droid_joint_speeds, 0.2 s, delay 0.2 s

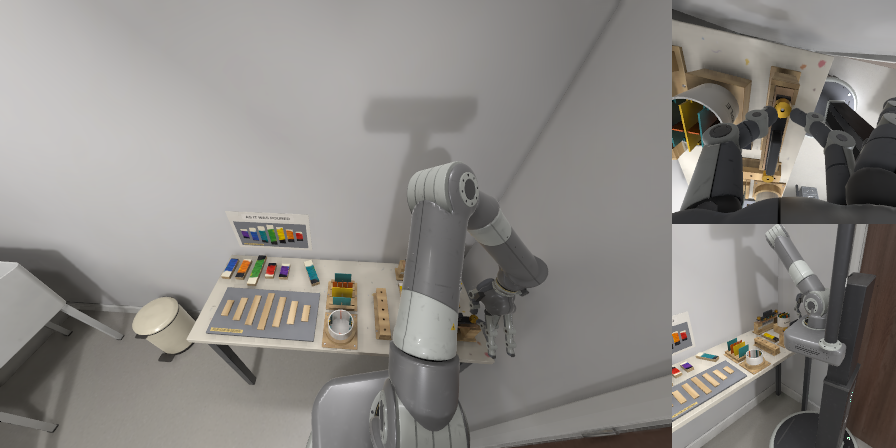R joints 13 47 -54 117 40 54 69, 322 -399 151, 0 0 -100, -100 6 0, 16, tips 0 -21 176, 30 125 157, 0 18 178, -30 125 157. Torso joints 866. Base. Camera 23 146 922, 73 -10 -67, -13 -99 0

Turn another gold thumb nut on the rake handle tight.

[-0.27, 0.27, -0.37, 0.00, 0.36, 0.27, 1.24, 0.89, 0.000, 0.000, 0.000, 0.000, 0.000, 0.000, 0.000, 0.000, 0.000, 0.000, 0.000, 0.000, 0.000, 0.000, 0.000, 0.00]
